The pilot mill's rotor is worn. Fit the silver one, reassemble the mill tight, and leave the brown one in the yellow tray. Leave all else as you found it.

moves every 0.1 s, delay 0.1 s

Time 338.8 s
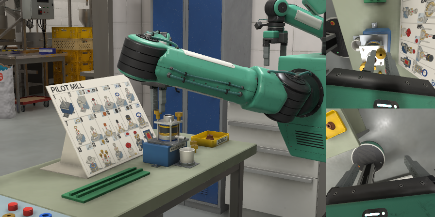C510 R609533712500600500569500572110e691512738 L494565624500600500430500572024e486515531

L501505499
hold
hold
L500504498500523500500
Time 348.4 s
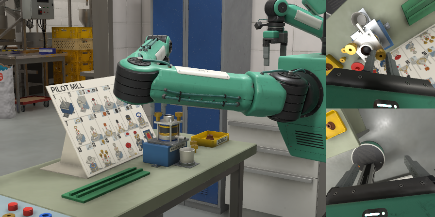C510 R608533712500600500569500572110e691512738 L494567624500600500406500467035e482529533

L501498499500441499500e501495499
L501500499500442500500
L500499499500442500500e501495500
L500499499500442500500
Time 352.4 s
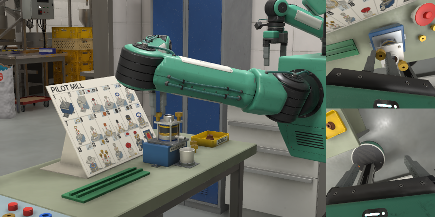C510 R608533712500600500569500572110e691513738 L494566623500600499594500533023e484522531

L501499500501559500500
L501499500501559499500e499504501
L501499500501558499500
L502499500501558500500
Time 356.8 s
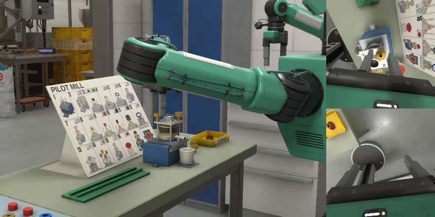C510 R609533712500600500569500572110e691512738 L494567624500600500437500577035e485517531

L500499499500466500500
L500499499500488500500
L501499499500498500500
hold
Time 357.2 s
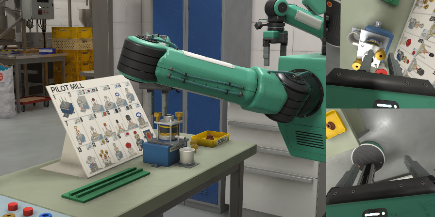C510 R609533712500600500569500572110e691512738 L494567623500600500411500545035e486516530

L501499500500504500465
L501499500500525500500e500498502
L501499499501547500500
L501499499501556500500
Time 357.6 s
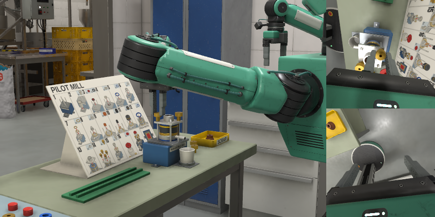C510 R608533712500600500569500572110e691512738 L494567624500600500425500566023e486516531

L501499499500558500500
L501499499501558501500e498505502
L501499500501558500500
L501499500500558500500e498504502
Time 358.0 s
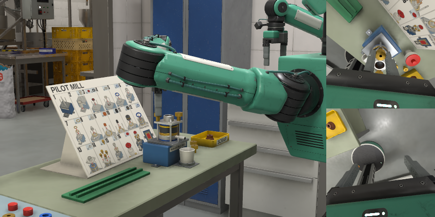C510 R609533712500600500569500572110e691512738 L494567623500600500503500600023e485519531

L501499500501559500500
L501499500501559500500e499503501
L501499500501558500500
L501499500501558500500
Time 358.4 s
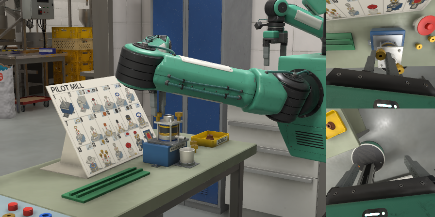C510 R608533712500600500569500572110e691512738 L494567623500600499579500561023e484520531

L501499500501558500500
L501499500501558500500e499504501
L501499500501558500500
L501499500501558499500
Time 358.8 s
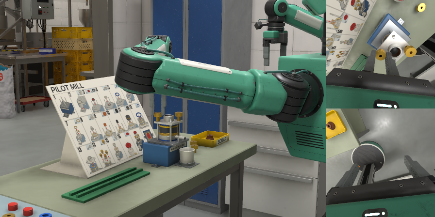C510 R608533712500600500569500572110e691512738 L494567623500600500598500479023e484523531

L501499500501559499500e499504502
L502499500500559500500
L502499500500558500500
L502499500500558500500e498505502
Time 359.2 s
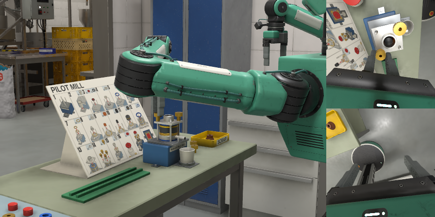C510 R608533712500600500569500572110e691512738 L494567623500600500545500411023e483525532

L502499500501558500500
L502499500500558500500e499503502
L502499500500559500500
L502499500500559500500
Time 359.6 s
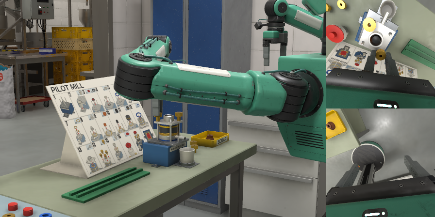C510 R608533712500600500569500572110e691512738 L494567623500600500461500408023e483527532

L502499499500558500500e499503502
L502499499501558500500
L502499499500554500500
L501499499500534499500
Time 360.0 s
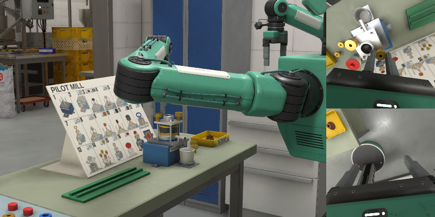C510 R608533712500600500569500572110e691512738 L494567624500600500404500471023e483529532

L501499499500512499500
hold
hold
L501499499500475500512e500496500
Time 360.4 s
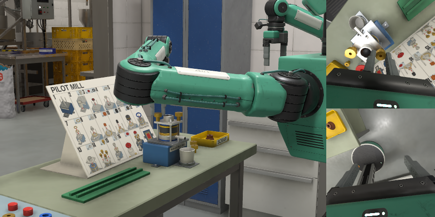C510 R609533712500600500569500572110e691513738 L494567624500600500400500491023e482530532

L501499499500451499500
L501499499500442499500e501495500
L501500499500441500500
L501499500500441500500
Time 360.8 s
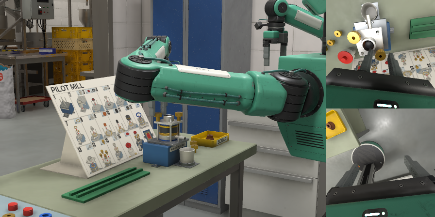C510 R609534712500600500569500572110e691512738 L494567623500600500429500429035e483528532

L501499500500442500500e501493501
L501499499499442500500
L501499499499441500500
L501499499500441500500
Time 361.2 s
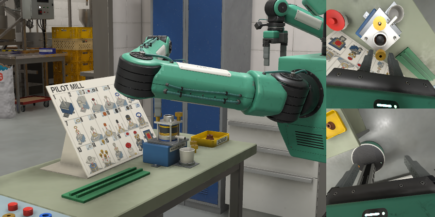C510 R609533712500600500569500572110e691513738 L494567623500600500510500400035e483526532

L501499499500442500500e501494500
L501499499500442500500
L501499500500441500500
L501500499500441500500e501495501
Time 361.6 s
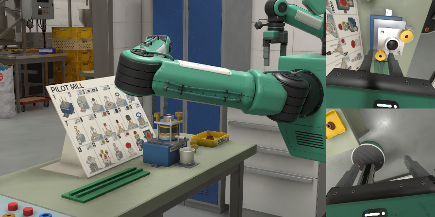C510 R609533712500600500569500572110e691512738 L494567623500600500583500445035e484524531

L501499499500441500500
L501499499500442500500
L501500500500442499500e501494501
L501499500500441499500
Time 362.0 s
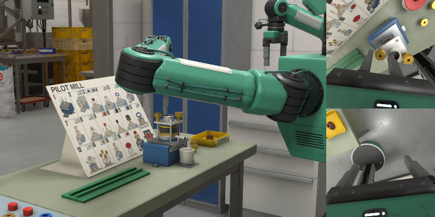C510 R609533712500600500569500572110e691512738 L494567623500600500596500530035e484523531

L500498499500441500500
L501499499499442500500e501494501
L501499499500442500500
L501499500500441500500
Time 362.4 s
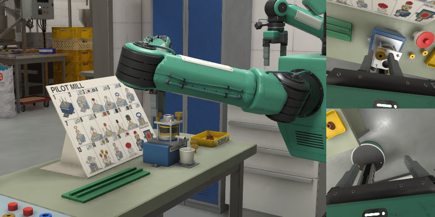C510 R609533712500600500569500572110e691512738 L494567624500600500538500593035e485520531

L501500499500441500500e501495501
L501499499500441500500
L501498499500445500500e502492501
L501499499500466500500
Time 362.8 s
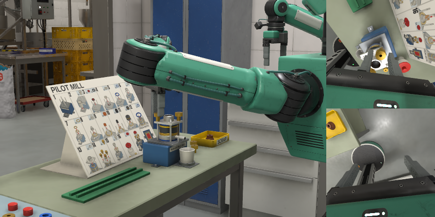C510 R609533712500600500569500572110e691512738 L494567624500600500452500588035e485518531

L500499500500488500500
hold
hold
L501499499500524500465
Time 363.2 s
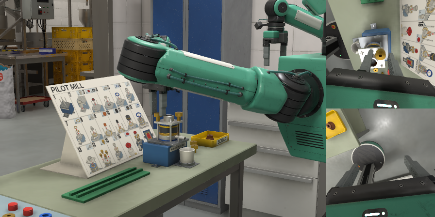C510 R609533712500600500569500572110e691512738 L494567624500600500435500576035e486516531

L501499499501547500500
L501500499501555500500e498506501
L500499499500556500500
L500499499500556500500
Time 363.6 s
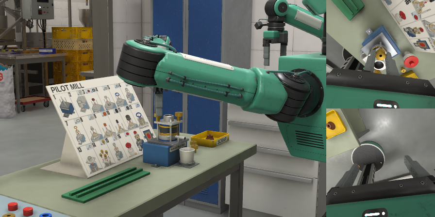C510 R609533712500600500569500572110e691512738 L494567623500600500496500600024e485518531

L500499500501556500500e499504502
L500499500501556500500
L500499500501556500500
L501499500501556500500e498505501
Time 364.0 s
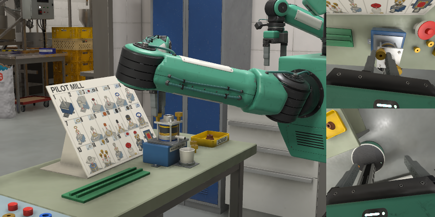C510 R609533712500600500569500572110e691513738 L494567623500600499572500569024e484520531

L501499501501556500500
L501499501501556500500e499503502
L501499501502556500500
L501499501501556499500
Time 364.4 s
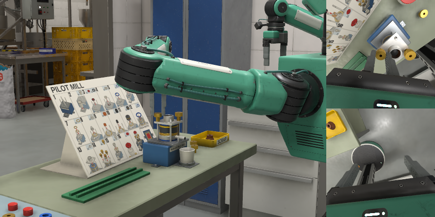C510 R608533712500600500569500572110e691512738 L494567623500600499600500492024e484522532

L502499501501556499500e499503502
L502499501501556500500
L502499501501556500500
L502499500501556500500
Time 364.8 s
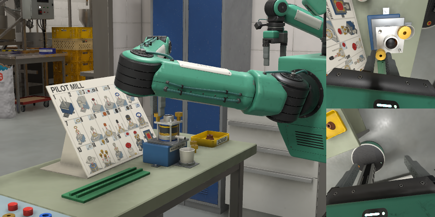C510 R608533712500600500569500572110e691513738 L493567623500600500561500420024e484524531

L502499500501556500500e499503502
L502499500501556500500
L502499500501556500500
L502499500501556500500e499504502
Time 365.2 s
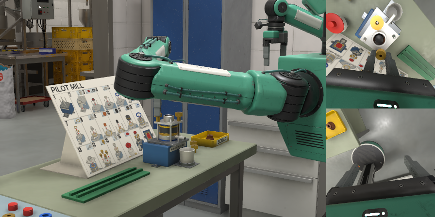C510 R608533712500600500569500572110e691512738 L493567623500600500481500402024e483526532

L502499500501553500500
L502499499501534500500
L502499499
hold
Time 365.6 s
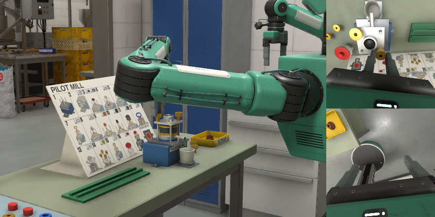C510 R608533712500600500569500572110e691512738 L494567624500600500429500430024e483528532

hold
L502499499500523500500
L502499499500541500500e500500503
L502499499500530500500
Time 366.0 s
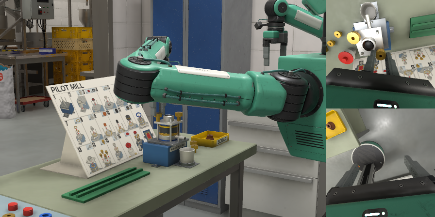C510 R608533712500600500569500572110e691512738 L494567624500600500415500447024e483529532

L501499499500512500500
L501499500
hold
L501499500500504499500
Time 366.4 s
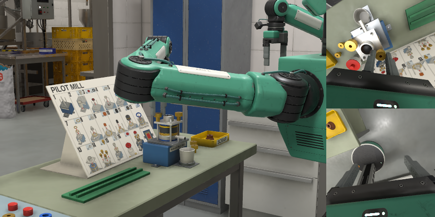C510 R609533712500600500569500572110e691513738 L494567623500600500407500463023e483528532

L501499500500522499500
L501499500501538500500
L501499499501529500500
L501499499500512500500
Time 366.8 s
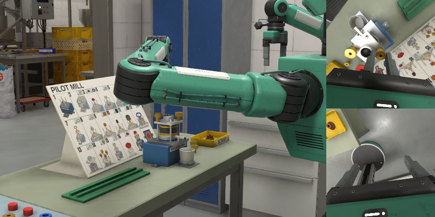C510 R608533712500600500569500572110e691513738 L494567624500600500400500496024e482529532

L501499499
hold
L501499499500497500512
L501499499500478500500e500497501
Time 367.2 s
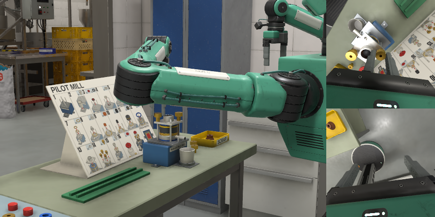C510 R609533712500600500569500572110e691513738 L494567624500600500400500500024e482530533

L501499499500457500500
L501499499500447500500e501494500
L501500500500445500500
L501499500500445500500
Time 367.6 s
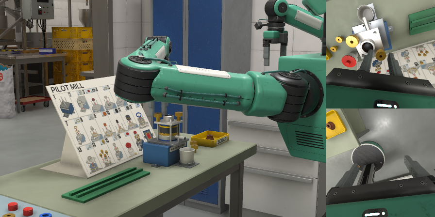C510 R609533712500600500569500572110e691513738 L494567623500600500420500440036e483528532

L501499499500445500500e500497501
L501499499500445500500
L501499499500445500500e501494501
L501500499500445500500
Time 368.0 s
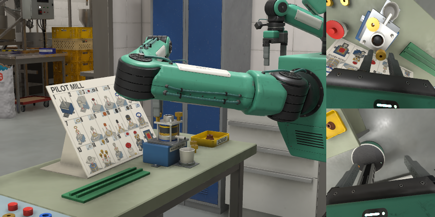C510 R609533712500600500569500572110e691512738 L494567624500600500490500400036e483527532

L500499500500445500500
L500499500500445499500e501494502
L501499499500448499500
L501499499499468500500
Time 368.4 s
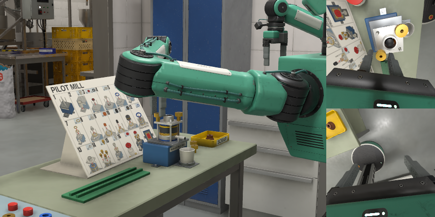C510 R608533712500600500569500572110e691513738 L494567624500600501567500426036e483525531

L501500499499489500500
hold
L501499499
L501499499500504500464
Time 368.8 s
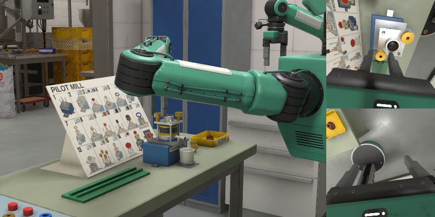C510 R609533712500600500569500572110e691513738 L494567624500600500580500440036e484524532

L501499499501521500500
L501499499501539500500
L501499499500548500500e499502502
L501500499500550501500
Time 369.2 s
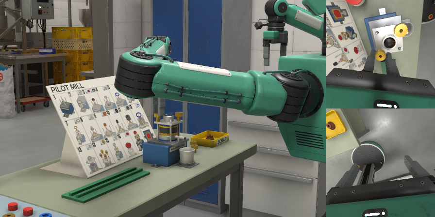C510 R608533712500600500569500572110e691513738 L494567623501600500542500409024e483525532

L501500500501550501500
L501500500500551500500e498505502
L500500500500551500500
L500500500501551500500e499503500
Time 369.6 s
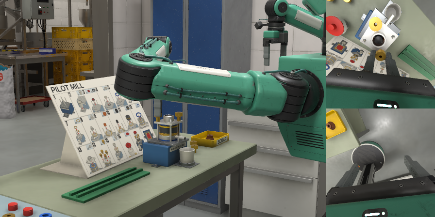C510 R609533712500600500569500572110e691512738 L494567623500600500470500405025e483527532

L501500500501550500500
L501500500501547500500
L501500499500530500500
L501499500500512500500
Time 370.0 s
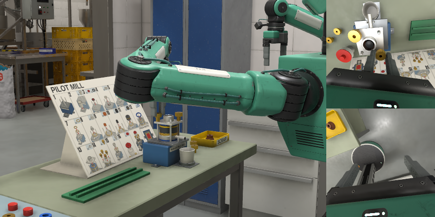C510 R609533712500600500569500572110e691512738 L494567624500600500422500438024e483528532

hold
hold
L501499500501522500500e500500500
L501499499501541500500
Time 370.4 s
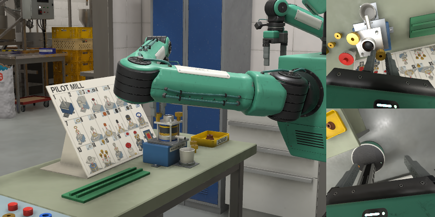C510 R608533712500600500569500572110e691512738 L494567624500600500417500445024e482529532

L502499499500531500500
hold
hold
hold
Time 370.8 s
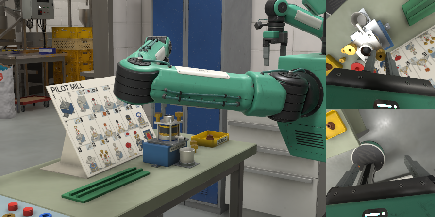C510 R608533712500600500569500572110e691512738 L494567623500600499403500476023e482529533

L501499500501501500512
hold
hold
hold
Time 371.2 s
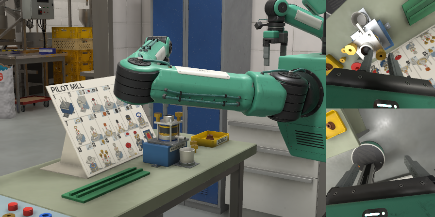C510 R609533712500600500569500572110e691512738 L494567624500600500403500477035e482529532

L501492499500499500500
L501479499500496500500
L507472505500485500500e500485511
L517475515500468500500e499481521
